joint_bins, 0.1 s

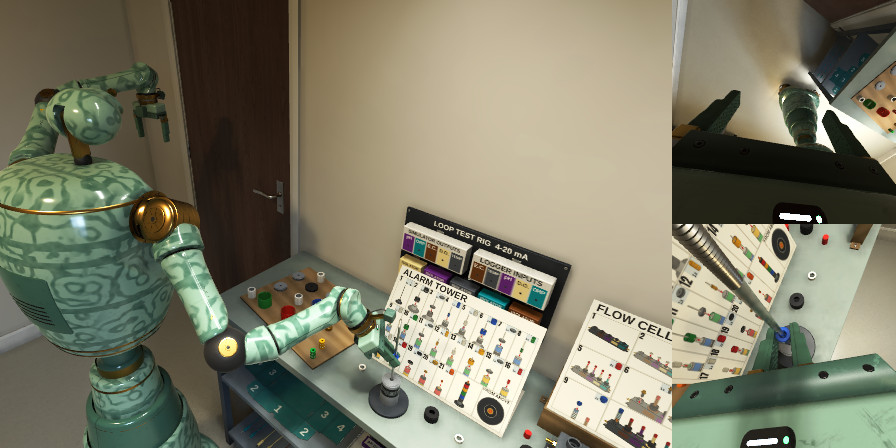R joints -28 39 50 95 43 -79 -112, 209 -763 162, 18 -64 -74, -96 -28 0, 17. L joints 130 37 -111 71 160 -126 76, 518 287 507, 0 0 -100, 0 -100 0, 110. Torso joints 420. Base. Camera -561 -900 943, 82 34 -46, 40 -91 4

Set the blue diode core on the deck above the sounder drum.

130 127 123 122 122 137 127 30 128 128 128 128 128 128 128 255 128 128 128 128
